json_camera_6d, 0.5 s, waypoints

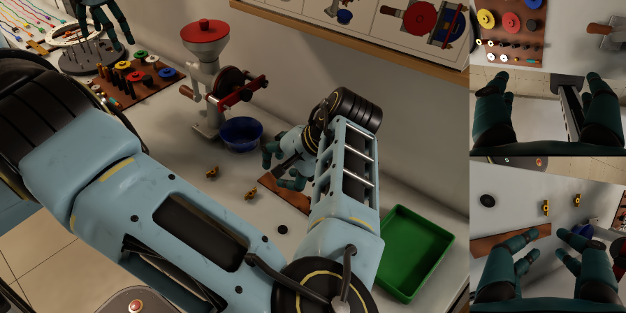R 89 22 712, -32 35 88, -62 -78 9, 25, tips 19 -21 131, 19 21 131, -19 20 131, -19 -21 131. L -302 -286 876, 8 72 69, 76 40 -51, 112, tips 19 66 131, 19 -66 131, -19 -66 131, -19 66 131. Base. Camera 595, -8 -72 -69
{"right": {"position": [0.089, 0.022, 0.712], "rotation": [-0.720, 0.517, -0.463, -0.617, -0.782, 0.086], "gripper": 0.025, "thumb": [0.019, -0.021, 0.131], "index": [0.019, 0.021, 0.131], "middle": [-0.019, 0.020, 0.131], "ring": [-0.019, -0.021, 0.131]}, "left": {"position": [-0.302, -0.286, 0.876], "rotation": [0.644, -0.563, 0.518, 0.761, 0.401, -0.510], "gripper": 0.112, "thumb": [0.019, 0.066, 0.131], "index": [0.019, -0.066, 0.131], "middle": [-0.019, -0.066, 0.131], "ring": [-0.019, 0.066, 0.131]}, "base": [0.000, 0.000, 0.000]}

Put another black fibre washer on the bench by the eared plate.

{"right": {"position": [0.104, -0.095, 0.765], "rotation": [-0.721, 0.520, -0.458, -0.297, -0.829, -0.474], "gripper": 0.025, "thumb": [0.019, -0.021, 0.131], "index": [0.019, 0.020, 0.130], "middle": [-0.019, 0.020, 0.131], "ring": [-0.019, -0.021, 0.131]}, "left": {"position": [-0.302, -0.286, 0.876], "rotation": [0.644, -0.564, 0.518, 0.761, 0.400, -0.510], "gripper": 0.112, "thumb": [0.019, 0.066, 0.131], "index": [0.019, -0.066, 0.131], "middle": [-0.019, -0.066, 0.131], "ring": [-0.019, 0.066, 0.131]}, "base": [0.000, 0.000, 0.000]}
